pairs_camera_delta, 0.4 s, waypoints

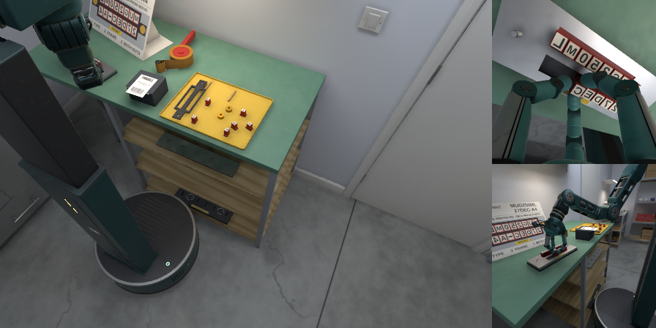R -729 -459 1349, 0 48 88, 84 48 -26, 15, tips 0 -12 151, 16 9 152, -14 8 152. Base. Camera 1836, 5 -56 -82

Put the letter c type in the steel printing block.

position x=+2 y=+5 z=+4 rotation rx=+0.1 ry=+0.0 rz=+0.0 grip=-15 thumb thumb_x=+0 thumb_y=+0 thumb_z=+0 index index_x=-5 index_y=-3 index_z=-2 middle middle_x=+6 middle_y=-3 middle_z=-2 | base forward=+0 left=+0 turn_left=+0.0
